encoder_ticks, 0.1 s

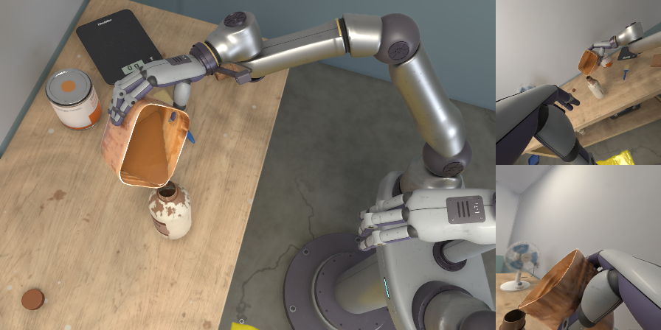R joints 4 33 80 -92 -33 89, 722 -170 1168, 41 64 -65, 78 12 61, 99, tips 16 -4 137, 28 114 136, 6 108 139, -17 108 135. L joints -67 4 82 -39 91 53, 315 65 1296, 0 0 -100, -99 10 0, 106, tips 17 12 136, 28 -115 137, 5 -116 138, -18 -116 134. Camera 617 239 1901, -10 -41 -91, -99 3 10
2088,2419,2958,996,1676,3062,99,16,-4,137,28,114,136,6,108,139,-17,108,135,1288,2098,2983,1599,3078,2650,106,17,12,136,28,-115,137,5,-116,138,-18,-116,134

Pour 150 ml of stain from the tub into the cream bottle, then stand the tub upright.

2086,2415,2963,1001,1679,3048,84,19,32,139,31,99,139,4,86,138,-19,102,136,1288,2098,2983,1599,3078,2650,106,17,12,136,28,-115,137,6,-116,138,-18,-116,134
